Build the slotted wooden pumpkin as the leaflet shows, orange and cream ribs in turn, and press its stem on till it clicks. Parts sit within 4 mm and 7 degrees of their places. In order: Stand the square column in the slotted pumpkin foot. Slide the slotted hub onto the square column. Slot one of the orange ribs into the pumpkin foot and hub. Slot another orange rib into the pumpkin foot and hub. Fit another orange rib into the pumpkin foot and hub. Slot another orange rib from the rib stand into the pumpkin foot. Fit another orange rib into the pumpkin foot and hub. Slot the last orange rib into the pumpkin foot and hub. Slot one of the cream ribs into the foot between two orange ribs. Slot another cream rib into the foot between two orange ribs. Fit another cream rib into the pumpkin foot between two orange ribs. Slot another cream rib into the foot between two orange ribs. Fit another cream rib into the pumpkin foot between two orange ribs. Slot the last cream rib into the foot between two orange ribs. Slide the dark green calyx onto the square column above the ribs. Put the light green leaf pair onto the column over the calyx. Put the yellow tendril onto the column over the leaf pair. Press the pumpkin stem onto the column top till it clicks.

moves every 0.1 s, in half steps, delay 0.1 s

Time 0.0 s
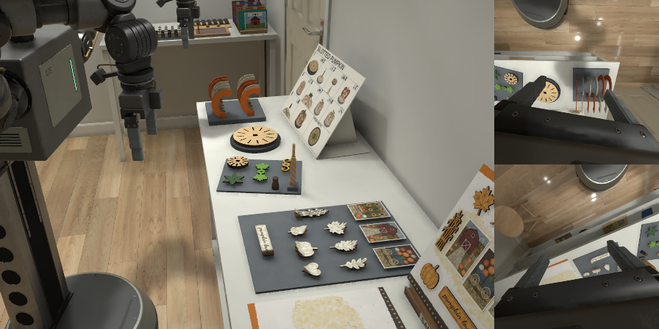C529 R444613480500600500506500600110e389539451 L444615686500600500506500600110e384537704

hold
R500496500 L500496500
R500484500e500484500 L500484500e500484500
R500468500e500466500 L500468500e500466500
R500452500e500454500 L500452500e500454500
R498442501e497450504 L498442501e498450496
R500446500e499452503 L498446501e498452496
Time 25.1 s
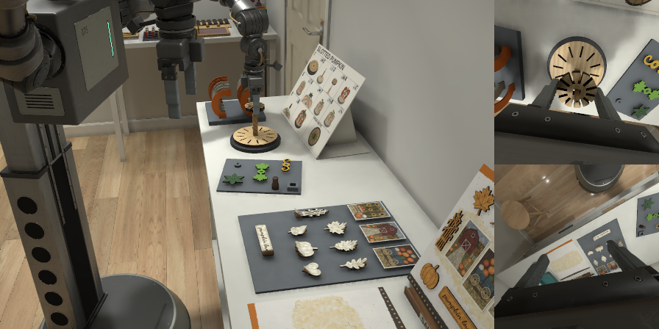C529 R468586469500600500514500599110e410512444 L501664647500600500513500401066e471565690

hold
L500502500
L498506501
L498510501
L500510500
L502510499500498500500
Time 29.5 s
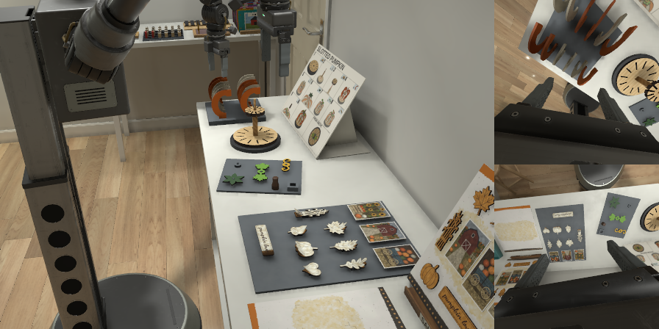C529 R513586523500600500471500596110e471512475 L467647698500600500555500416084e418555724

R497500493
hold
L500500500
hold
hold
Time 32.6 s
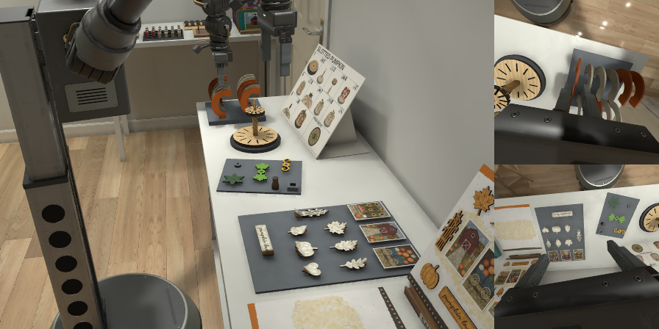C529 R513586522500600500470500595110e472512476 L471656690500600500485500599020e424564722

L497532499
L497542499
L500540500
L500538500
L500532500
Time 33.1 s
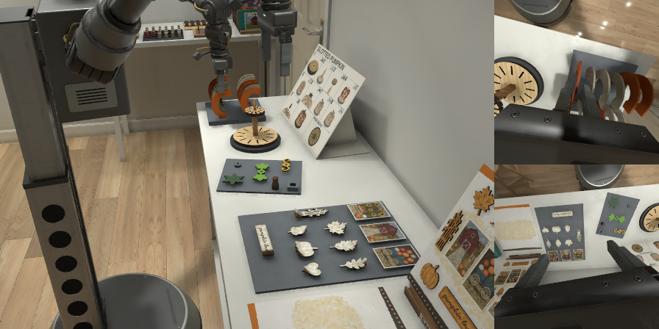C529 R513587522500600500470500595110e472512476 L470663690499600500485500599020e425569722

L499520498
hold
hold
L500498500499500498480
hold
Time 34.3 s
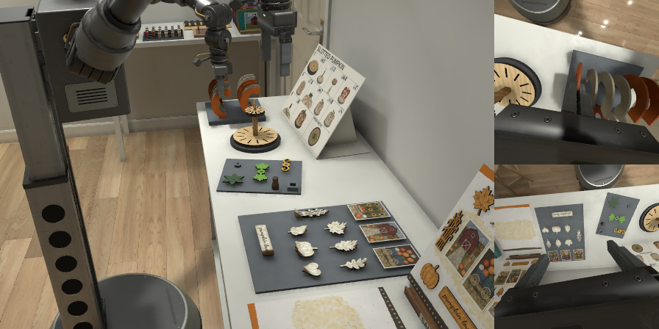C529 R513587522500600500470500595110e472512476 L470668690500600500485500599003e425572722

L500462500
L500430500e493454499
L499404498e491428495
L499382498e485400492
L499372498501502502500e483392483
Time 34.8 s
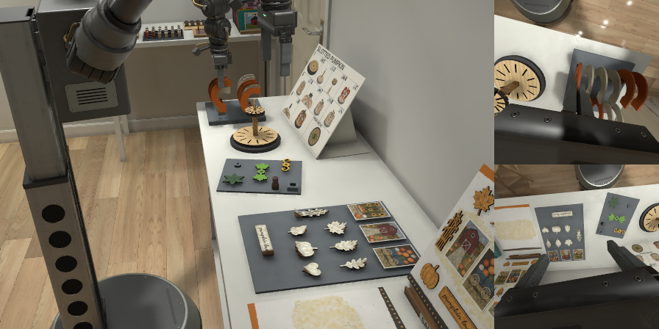C529 R513587523500600500470500595110e472512476 L470655690501600500485500599004e424563722

L508370494501514502500e487398477
L519382484501534502500e497404466
L535422470500562500500e521426455
L549462459500586500500e541454450
L556490454500598500500e554478450
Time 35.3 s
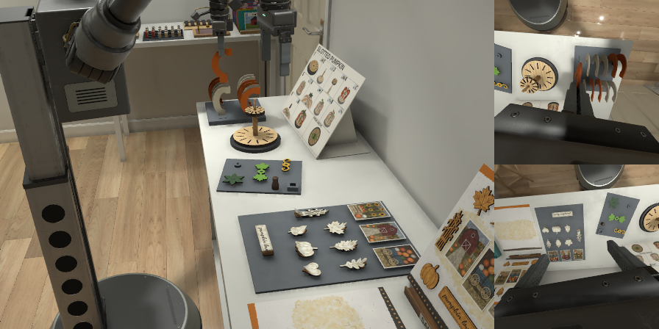C529 R513586522500600500470500595110e472512476 L474626687501600500508500600003e422539715

L557498453500600500500
L556502454500600500500
L556502454500602500500
L556500454499602498500
L555500452499602498500
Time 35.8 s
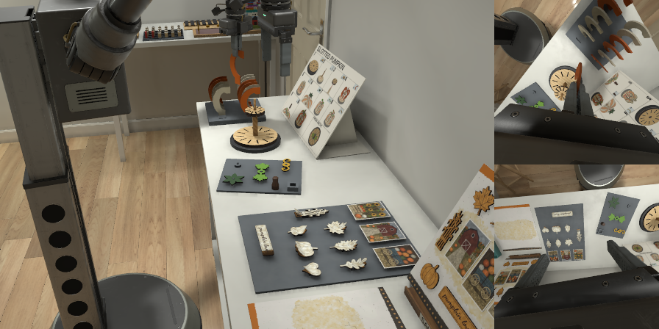C529 R513587523500600500470500595110e472512475 L488625675499600500581501558003e436535702

L556500454501602497500
L556500454502602499500
L556498454500602500500e544502438
L555502452500602500500
L554520455499598498500e542522445
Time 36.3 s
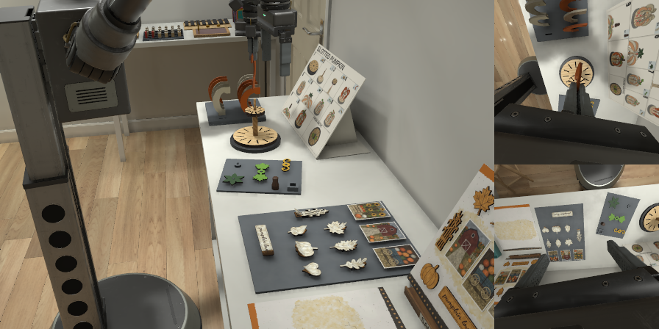C529 R513587522500600500470500595110e472512475 L502625664499600500596501473003e448534687

L549544459499590498500e542536449
L534582473499562498500e540560472
L515612489499530498500e535578495
L502626499e528590509
L499614503e521590512
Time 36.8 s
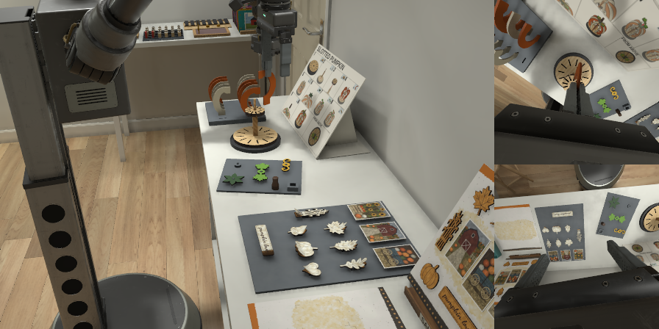C529 R513587522500600500470500595110e472512475 L512640655500600500562500421003e458546677

L499588503502500499500e515576508
L500558500
L499528498
hold
hold
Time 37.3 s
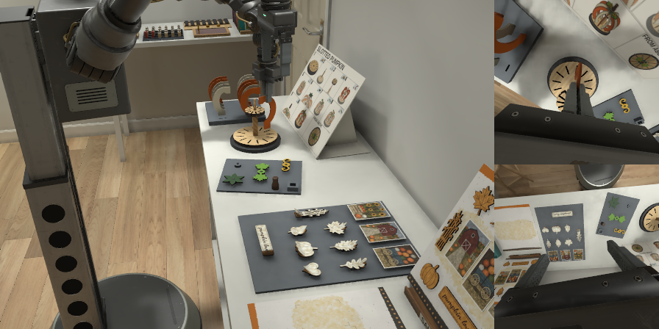C529 R513587522500600500470500595110e472512475 L512660655500600500561500421003e462562678

hold
hold
hold
L500500500
L500504500
L499510503
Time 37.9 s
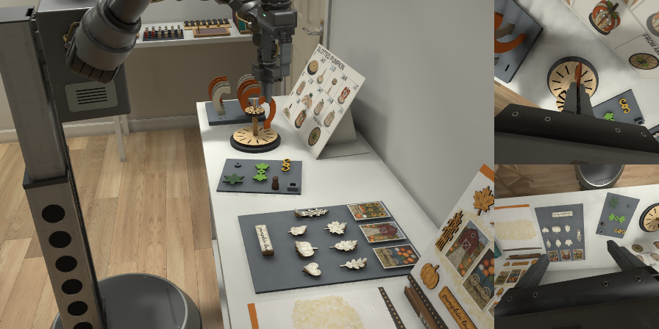C529 R513587522500600500470500595110e472512475 L512660655500600500561500421003e462561678

L499512503
L501512502
L500510500
L500510500
L500510500
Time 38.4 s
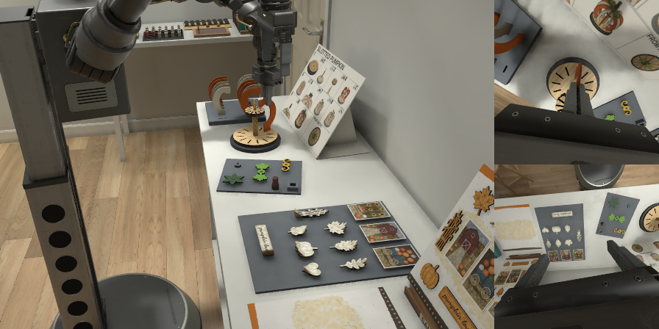C529 R513587522500600500470500595110e472512475 L512663655500600500561500421003e462563678

L500512500
L500512500
L500512500
hold
hold
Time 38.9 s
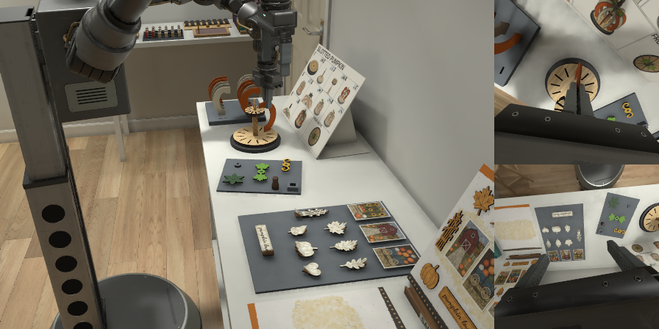C529 R513587522500600500470500595110e472512475 L512665655500600500561500421003e463565678

L500500500
hold
hold
hold
hold
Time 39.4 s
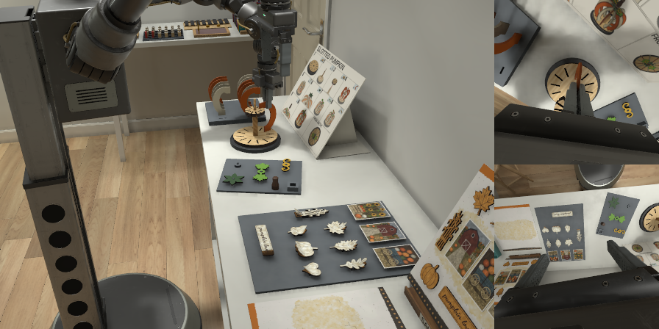C529 R513587522500600500470500595110e472512475 L512665655500600500561500421003e463565677

hold
hold
hold
L500500500500500500514
hold
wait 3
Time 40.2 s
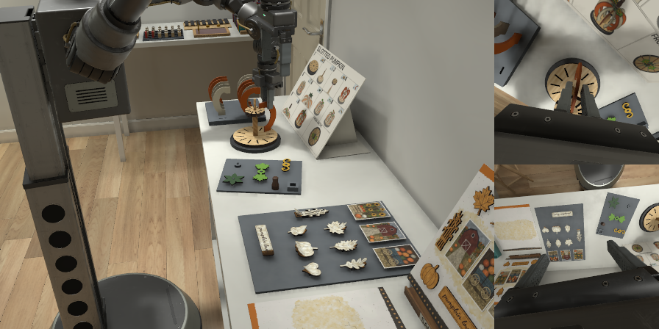C529 R513587522500600500470500595110e472512475 L512665655500600500561500421017e463566677

hold
L498480501
L497458504500502500500
L492428517499506498500
L484418536498514501500
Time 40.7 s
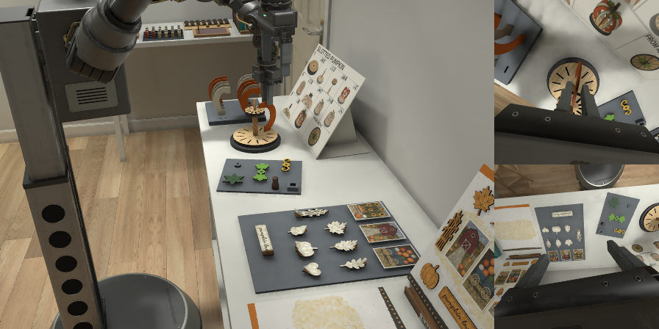C529 R513587522500600500470500595110e472512475 L512660656500600500560500420017e462563678

L472434573498526501500
L462468602500538500503e453472573
L454492619500542500500e447496585
L454504623500544500500e444510584
L458518613500542500500e449524575
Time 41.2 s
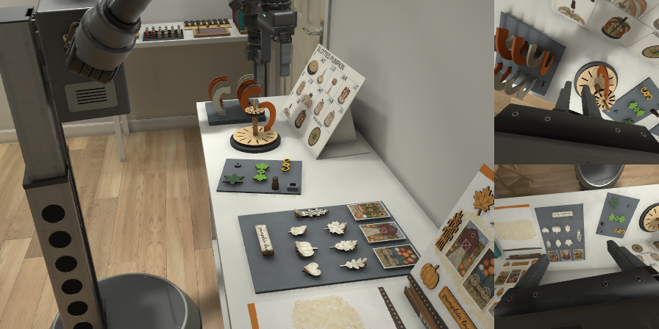C529 R513587522500600500470500595110e472512475 L504649678500600500536500407020e451553693

L465532594500536500500e459534559
L476540558501522502500e479536534
L489542527501510502500e495532513
L498528505e504518500
hold
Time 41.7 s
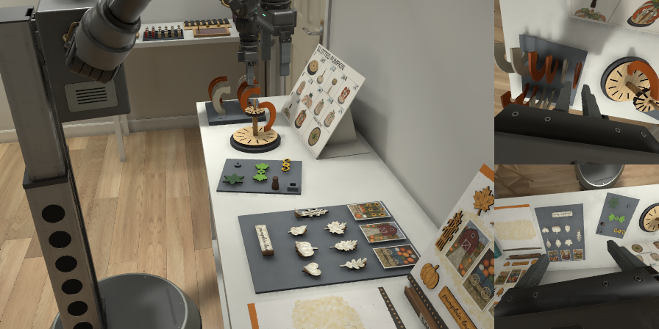C529 R513586523500600500470500595110e472512475 L497657695500600500515500401020e443560706

hold
hold
hold
hold
L503514501
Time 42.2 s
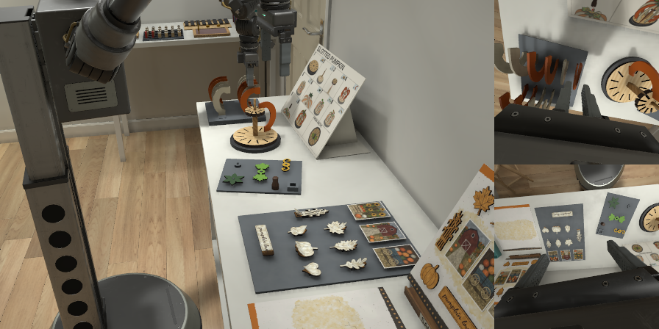C529 R513586522500600500470500595110e472512475 L497658694499600500516500401020e443561706

L503526501499502498500
L502536499
L500534500
L500534500
L500528500
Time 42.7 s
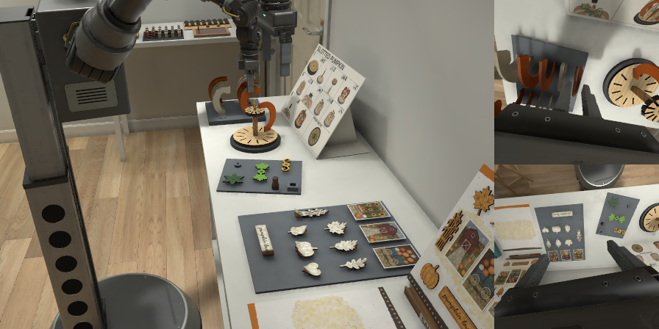C529 R513587522500600500470500595110e472512475 L498665694500600499515499401020e444565706

L500516500
hold
L500500500
L499500498502500499480
hold
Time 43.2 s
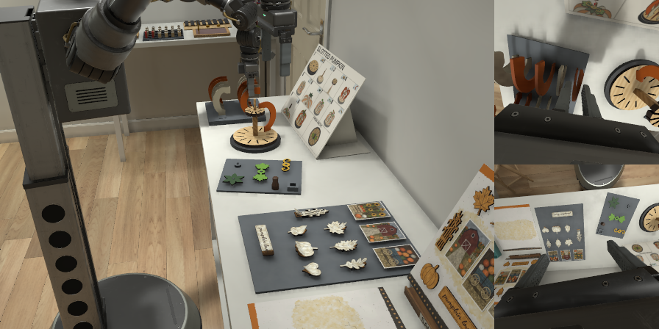C529 R513587522500600500470500595110e472512475 L498668694500600499515499401020e445568706

hold
hold
hold
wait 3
L500484500
L500462500
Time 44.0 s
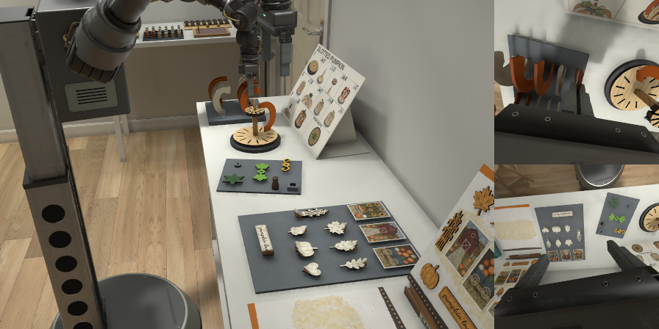C529 R513587522500600500470500595110e472512475 L498668694501600500515500401003e445568705

L500430500
L498404501
L498382501
L499372498499498503500
L504370489499486503500e489420481
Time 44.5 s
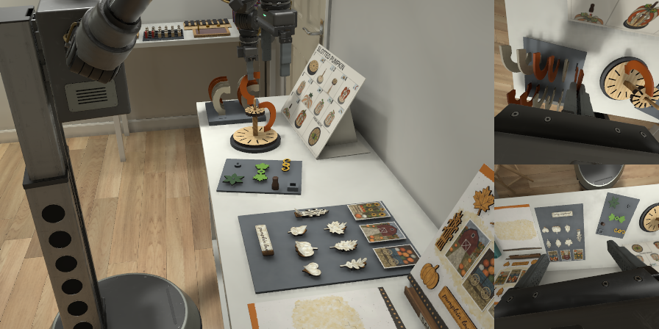C529 R513587522500600500470500595110e472512475 L498649695501600500515500401003e441556707

L509380476500468500500e494428474
L513420456501440502500e508448465
L518460439501416502500e522472461
L521488433500402500500e529482458
L524498429500398500500e530494460
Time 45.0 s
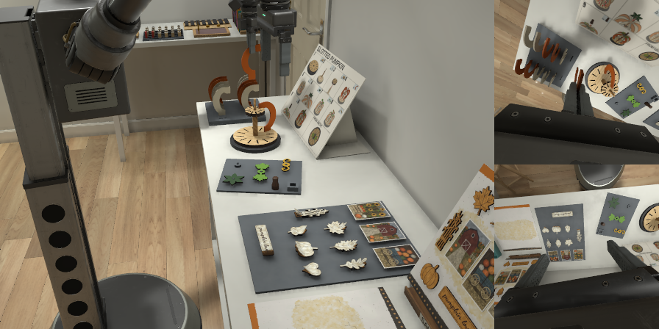C529 R513586522500600500470500595110e472512475 L500625687500600500550500414003e442541700

L522502430498398501500e530496460
L520502431498400501500e530502460
L520500429500398500500e528498456
L520500429500398500500e530502455
L521498428500398500500e528498451
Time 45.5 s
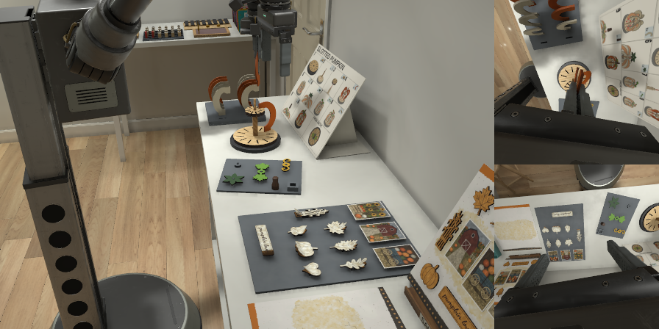C529 R513587522500600500470500595110e472512475 L505625669500600500599500484003e449540689

L522500430500398500500e527498450
L522500430499398498500e526500448
L522504430499398498500e526504448
L519522432500402500500e528520451
L518546439500410500500e533540458
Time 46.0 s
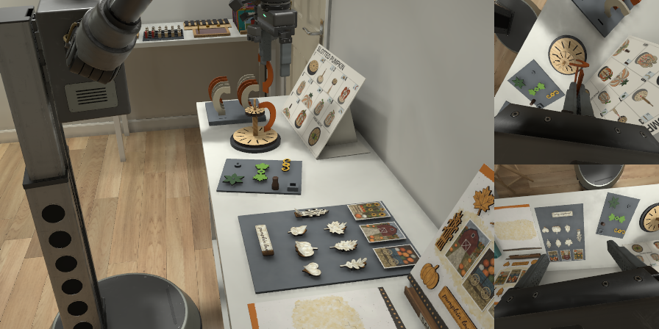C529 R513587522500600500470500595110e472512475 L511625651500600500574500567003e456540676

L512586459500440500500e532566478
L507614481497472499500e527580496
L502624499
L499614503499498498500
L498586501
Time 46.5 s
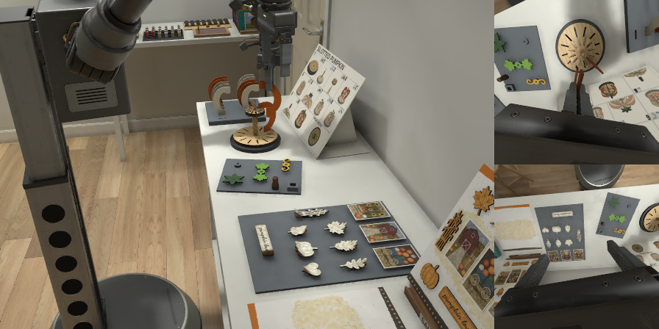C529 R513587522500600500470500595110e472512475 L514647642500600500538500592003e463556671

L499558498
L502526499
L500508500
hold
hold
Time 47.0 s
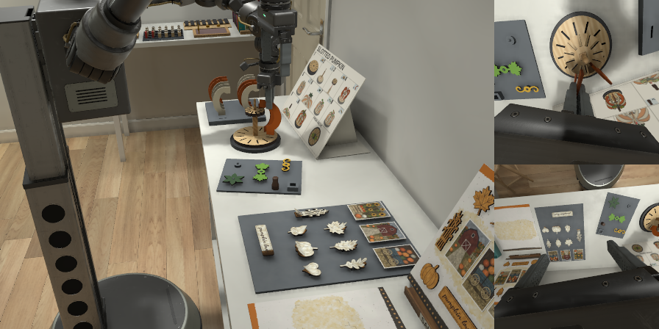C529 R513587522500600500470500595110e472512475 L514660642501600500538500592003e465565671

hold
L498500501
L497504499
L496508500500498500500
L496510500
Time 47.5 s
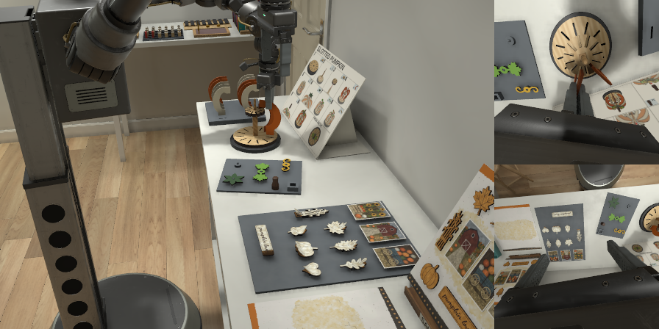C529 R513587522500600500470500595110e472512475 L514661642501600500538500592003e465566671

L498512501
L500512500
L500512500
L500510500
L500510500
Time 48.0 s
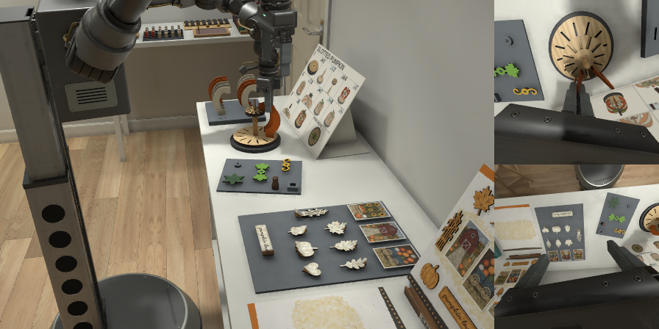C529 R513587522500600500470500595110e472512475 L513664642501600500537500593003e465568671

L500510500
L500510500
hold
L498502501
hold
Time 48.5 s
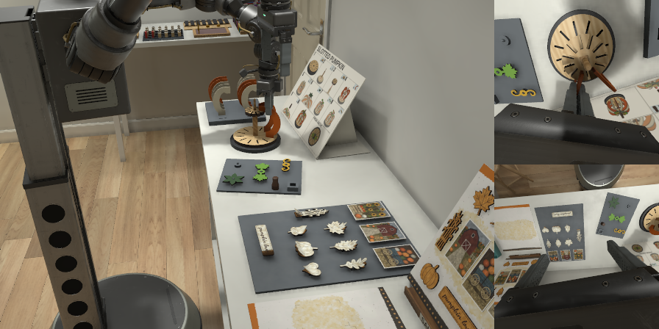C529 R513587522500600500470500595110e472512475 L513666642501600500538500593003e465569671

hold
hold
L500500500501500502514
hold
hold
hold
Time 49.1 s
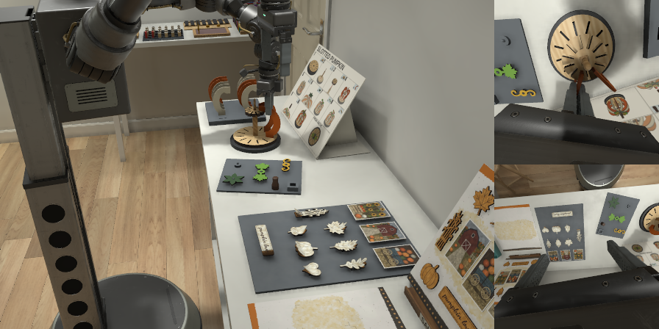C529 R513587522500600500470500595110e472512475 L513666642500600500538500593007e466570670

hold
hold
hold
hold
hold
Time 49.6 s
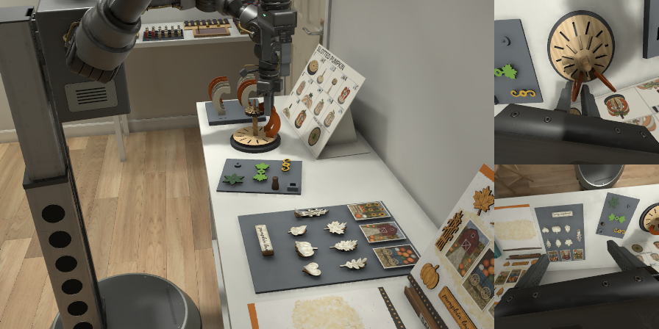C529 R513587522500600500470500595110e472512475 L513666642500600500537500593017e466570670

L500478500
L499454503
L494424520499496498500
L487414544500490500500
L479434578500482500500
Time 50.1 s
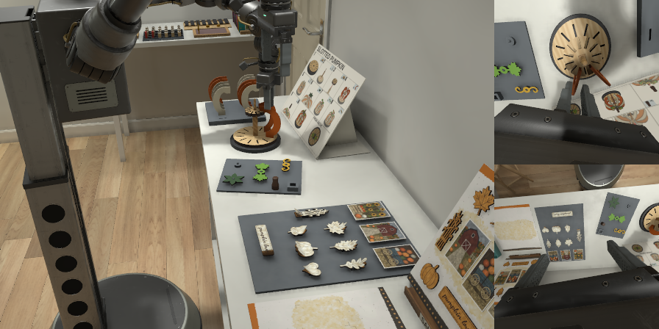C529 R513587522500600500470500595110e472512475 L513658643500600500537500593017e464564673

L471470607500476500500
L467494626500472500500e451490589
L466498631498470501500
L466500631498470501500
L465500627501470502503
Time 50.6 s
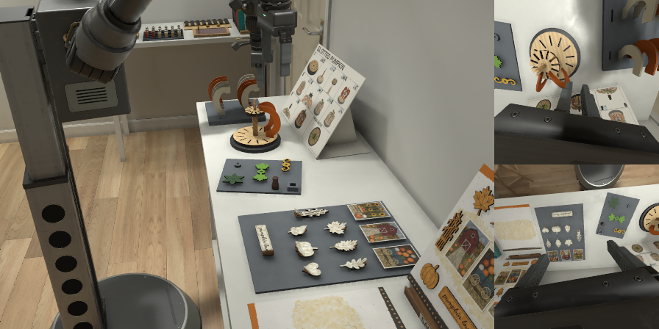C529 R513587523500600500470500595110e472512475 L506649669501600500517500599017e453558693

L465500627503470501500
L466502624500472500500e452498553
L468516619500474500500e456508547
L473530601500478500500
L482542566500484500500
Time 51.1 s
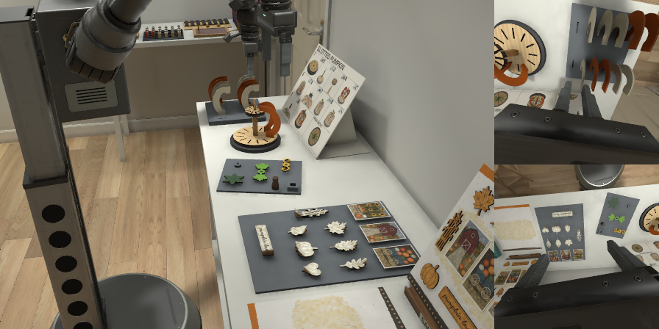C529 R513586522500600500470500595110e472512475 L497650701500600500492500600020e440559709

L493544532
L500530504
L501510497503500501500
L501498497
hold
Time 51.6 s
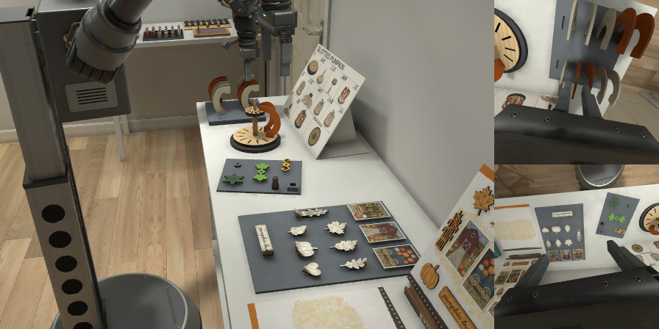C529 R513587522500600500470500595110e472512475 L495658710500600500485500599020e438565711

hold
L500512500
L498526501499502498500
L497534499
L498534501
